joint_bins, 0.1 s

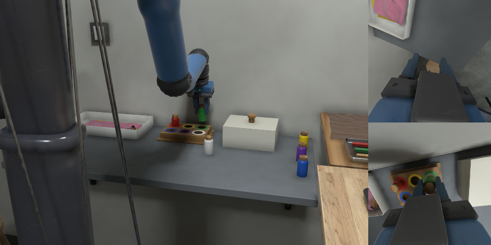R joints 8 20 78 -1 -83 2, 611 -296 904, 26 -5 -96, -18 -98 0, 31. L joints 11 -2 116 4 -103 -100, 452 272 952, 20 -3 -98, -98 -1 -20, 56. Torso joints 775. Base. Camera -855 -387 1360, 94 11 -33, 11 -99 -1

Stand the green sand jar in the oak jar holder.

128 129 124 128 131 128 56 128 128 128 128 128 128 152 128 128 128 128
